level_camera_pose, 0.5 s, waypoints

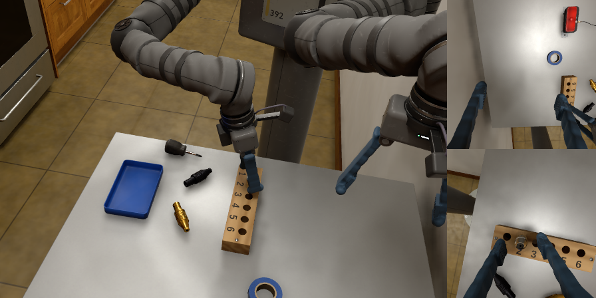R 105 685 670, 25 97 5, 19 0 -98, 57. L 277 478 430, 0 100 0, -93 0 38, 124. Camera 759, 4 68 74, 100 -7 0
R526671418525597505519500402057 L569620358500600500407500538124

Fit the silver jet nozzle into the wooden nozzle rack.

R527673418525597506520500402017
